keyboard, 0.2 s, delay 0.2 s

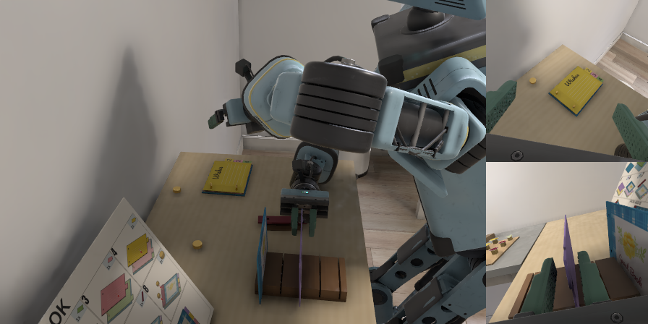R 119 645 779, -14 0 -99, -99 -1 14, 26. L -20 452 929, -35 58 73, 92 7 39, 110. Base. Camera 1537, -1 52 86, 100 2 0

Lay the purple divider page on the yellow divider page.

R> x26
